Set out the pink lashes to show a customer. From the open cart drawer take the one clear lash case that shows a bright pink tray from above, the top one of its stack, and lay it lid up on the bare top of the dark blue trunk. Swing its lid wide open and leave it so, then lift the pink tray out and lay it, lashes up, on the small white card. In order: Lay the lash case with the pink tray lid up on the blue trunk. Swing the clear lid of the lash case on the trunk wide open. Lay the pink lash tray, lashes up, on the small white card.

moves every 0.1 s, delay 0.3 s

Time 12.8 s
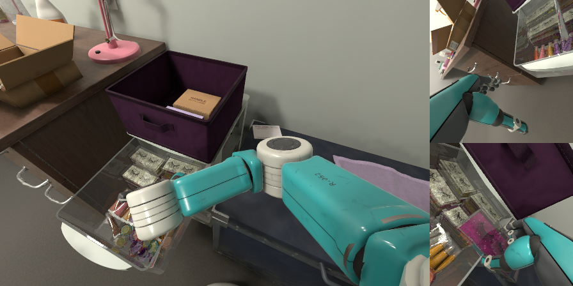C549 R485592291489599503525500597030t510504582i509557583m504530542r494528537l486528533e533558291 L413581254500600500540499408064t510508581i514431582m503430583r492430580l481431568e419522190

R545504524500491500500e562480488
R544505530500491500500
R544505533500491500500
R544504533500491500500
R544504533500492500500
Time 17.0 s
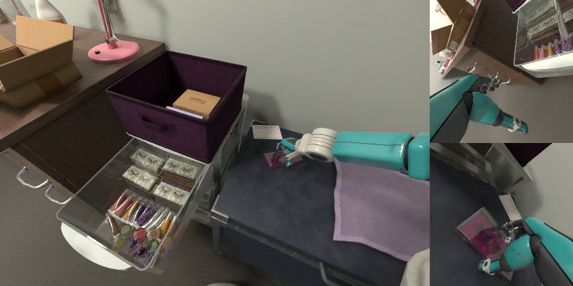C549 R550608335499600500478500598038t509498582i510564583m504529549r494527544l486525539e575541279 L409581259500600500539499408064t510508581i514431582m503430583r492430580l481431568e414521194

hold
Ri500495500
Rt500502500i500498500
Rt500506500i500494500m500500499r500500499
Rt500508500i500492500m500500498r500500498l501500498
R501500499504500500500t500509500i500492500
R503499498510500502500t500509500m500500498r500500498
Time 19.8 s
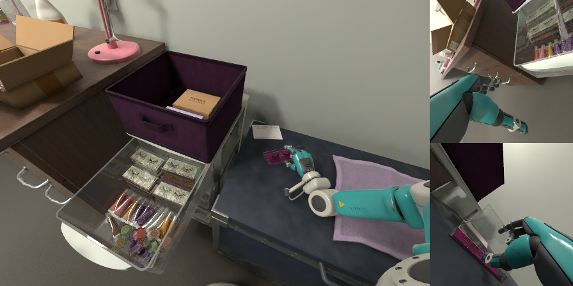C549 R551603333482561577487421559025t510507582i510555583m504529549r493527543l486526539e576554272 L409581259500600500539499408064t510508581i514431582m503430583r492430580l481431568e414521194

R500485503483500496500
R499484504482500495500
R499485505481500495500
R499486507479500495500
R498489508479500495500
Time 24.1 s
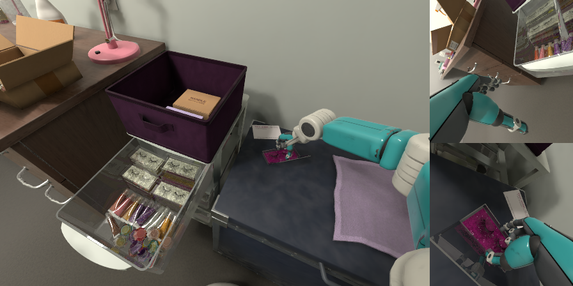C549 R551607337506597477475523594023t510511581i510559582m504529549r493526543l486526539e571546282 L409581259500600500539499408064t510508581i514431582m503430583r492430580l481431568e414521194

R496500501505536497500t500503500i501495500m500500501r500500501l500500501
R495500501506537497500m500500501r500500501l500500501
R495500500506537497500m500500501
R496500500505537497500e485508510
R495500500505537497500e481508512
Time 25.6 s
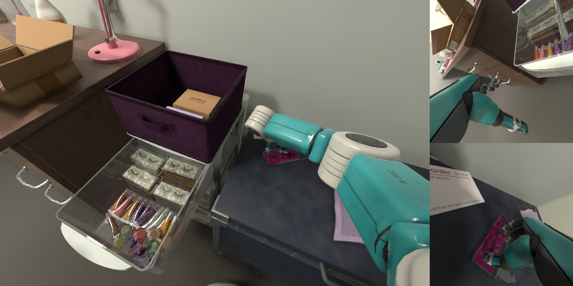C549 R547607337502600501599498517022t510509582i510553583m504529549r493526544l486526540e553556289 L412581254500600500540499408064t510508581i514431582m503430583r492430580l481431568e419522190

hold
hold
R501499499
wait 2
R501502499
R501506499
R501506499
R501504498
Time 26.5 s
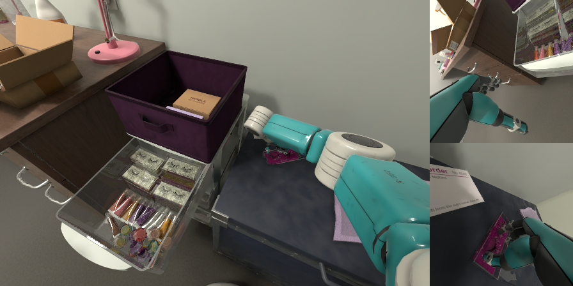C549 R547608337502600500599498517022t510509582i510553583m504529549r493526544l486526540e553556289 L412581254500600500540499408064t510508581i514431582m503430583r492430580l481431568e419522190

R500502498
R500501498
hold
hold
Rt500506500i500495500
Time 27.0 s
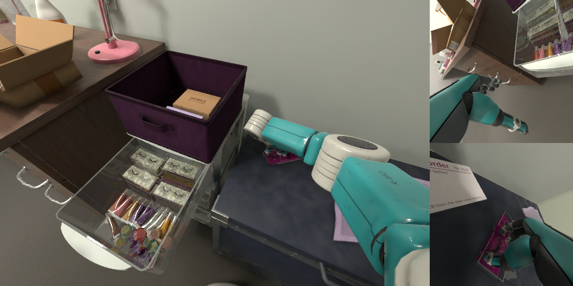C549 R547610337502600500599498517022t510509582i510553583m504529549r493526544l486526540e552557289 L412581254500600500540499408064t510508581i514431582m503430583r492430580l481431568e419522190

hold
Ri500495500
Rt500505500i500495500
Rt500501500i500499500
Rt500502500i500499500m500500499r500500499l500500499
hold
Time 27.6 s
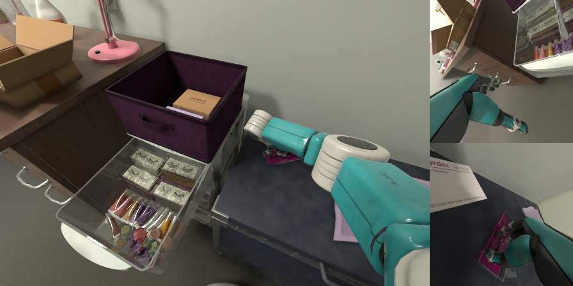C549 R547610337502600500599498517015t510514582i510548583m504529549r493526543l486526539e552557289 L412581254500600500540499408064t510508581i514431582m503430583r492430580l481431568e419522190

R500497499
R500494499
R501489499t500501499
R501485498
R501479499
R500474499t500503500i500497500
R501471499i500497499
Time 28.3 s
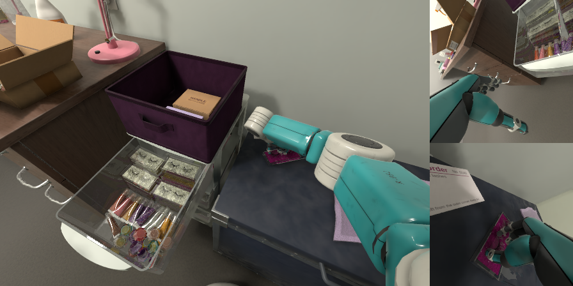C549 R547606337502600500599498517015t510514582i510548583m504529548r493526543l486526539e554556289 L412581254500600500540499408064t510508581i514431582m503430583r492430580l481431568e419522190

R501472499
R500481499
hold
hold
hold
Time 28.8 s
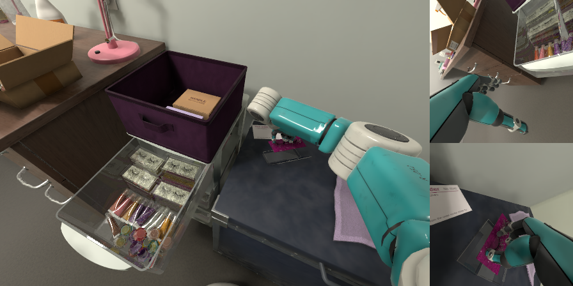C549 R547593337502600500599498517015t510514582i510548583m504529548r493526543l486526539e558551290 L412581254500600500540499408064t510508581i514431582m503430583r492430580l481431568e419522190

hold
R501497501500489500500
R501494504500478500500e511492497
R502493506501473500500
R502493506501473500500
R501493506500474500500
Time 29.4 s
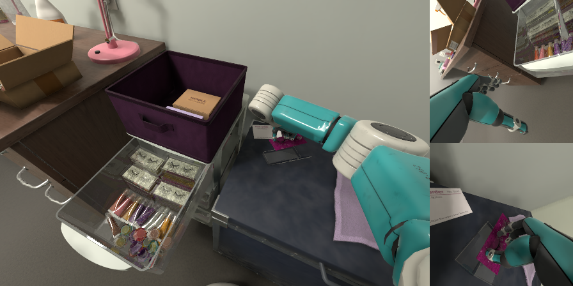C549 R547592338502600501593498537015t510514582i510548582m504529548r493526543l486526539e560549289 L412581254500600500540500408064t510508581i514431582m503430583r492430580l481431568e419522189

R501493506500474500500
R501493505500473500500
R501493505500473500500
R501492506500474501500
R502492506500474501500
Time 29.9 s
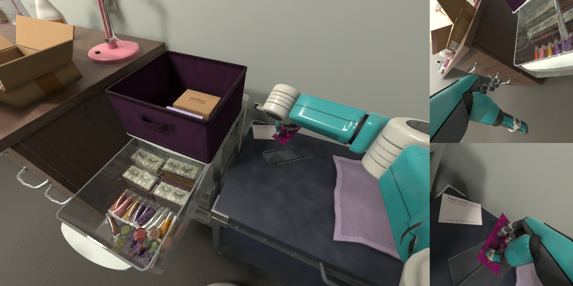C549 R546588344502600502569497572015t510514582i510548582m504529548r493526543l486526539e565545288 L409581259500600500539499408064t510508581i514431582m503430583r492430580l481431568e414521194

R501493506500473500500
R501493506500473500500
R501493506501474500500
R502493505501474500500
R502493505500473500500
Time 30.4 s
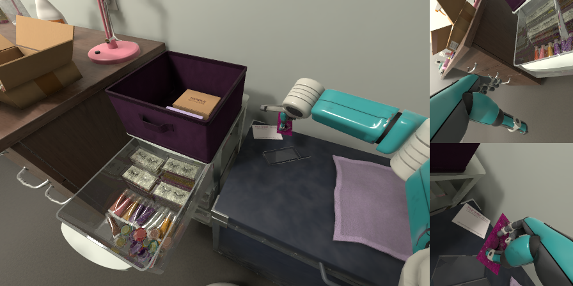C549 R546584348500600502522498598015t510514582i510548582m504529548r493526543l486526539e570542284 L409581259500600500539499408064t510508581i514431582m503430583r492430580l481431568e414521194

R501493506499473500500
R501493506500473500500
R501493506500473500500
R501493505500473500500
R501492505500473499500
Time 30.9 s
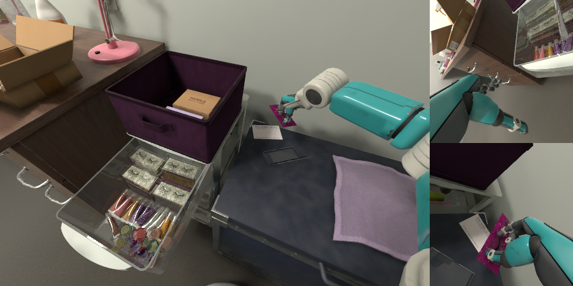C549 R547581352499600502478498598015t510514582i510548582m504529548r493526543l486526539e571540284 L409581259500600500539499408064t510508581i514431582m503430583r492430580l481431568e414521194

R501492506501473499500
R500494505501475500500
R499496502501484500500
R500498499500493500500
hold
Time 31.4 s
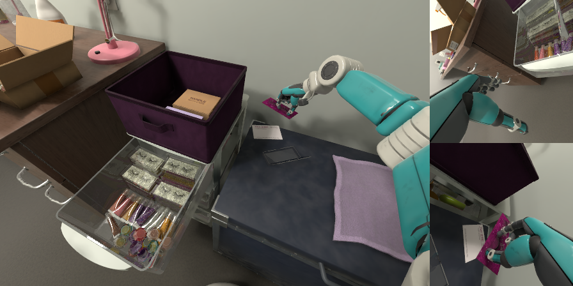C549 R547577355498600501434497575015t510514582i510548582m504529548r493526543l486526539e564541289 L409581259500600500539499408064t510508581i514431582m503430583r492430580l481431568e414521194

hold
hold
R500504499e498505502 L500504499e499505502
R499512499e498516502 L500512499e499510504
R499519499e498527502 L501519499e499516505
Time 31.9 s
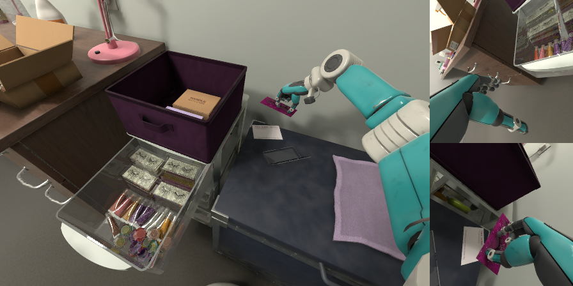C549 R547577355498600501431498573015t510514582i510548582m504529548r493526543l486526539e563541291 L409581259500600500539499408064t510508581i514431582m503430583r492430580l481431568e414521194

R500525498e498532502 L501525499e498520505
R501527498e497532502 L500528499e497523506
R500523498e498528502 L500524499500500500500e498521505
R500520498500500500500e499525502 L500520498e499518504
R500518498e499524502 L501518498e500517503
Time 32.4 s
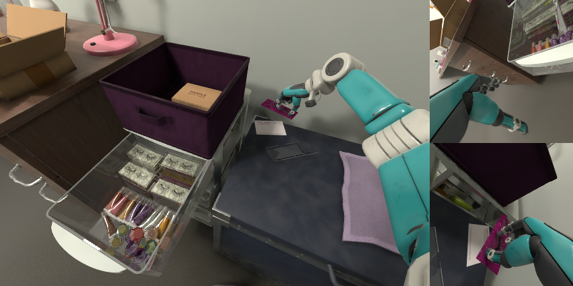C549 R552586351498600501432498573015t510514582i510548582m504529548r493526543l486526539e567550286 L413589255500600499538499408064t510508581i514431582m503430583r492430580l481431568e418525192

R500518498e499524502 L501518499e499518504
R500517499e499524502 L500518499e499517504
R500518499e499525502 L500519499e500517504
R500515498e499526502 L501516499e501515503
R500508498e499520502 L501509499e502510502
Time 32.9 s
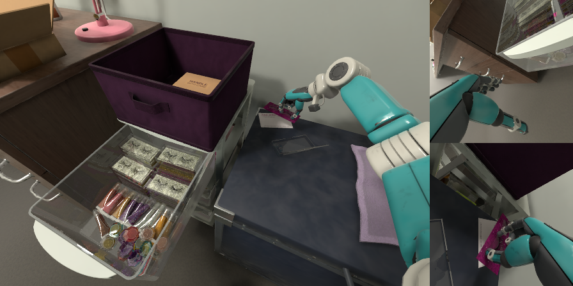C549 R558581347498600501431498572015t510514582i510548582m504529548r493526543l486526539e574549282 L420585249500600499539499408064t510508581i514431582m503430583r492430580l481431568e425519188

R500501498e497510502 L500502498501500500500
hold
hold
hold
hold
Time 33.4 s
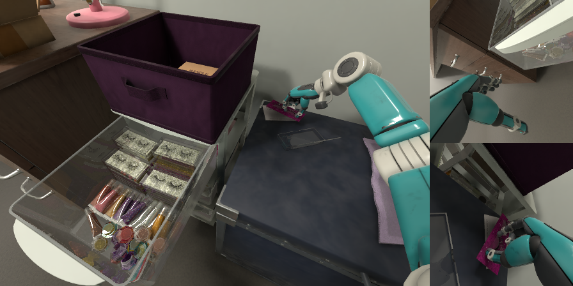C549 R552576346498600501431498572015t510514582i510548582m504529548r493526543l486526539e569549282 L415580248500600500539500408064t510508581i514431582m503430583r492430580l481431568e421514187

R500506507501499500500
R500513514
R499513511501499499500
R500510504
R501507500 L501500499
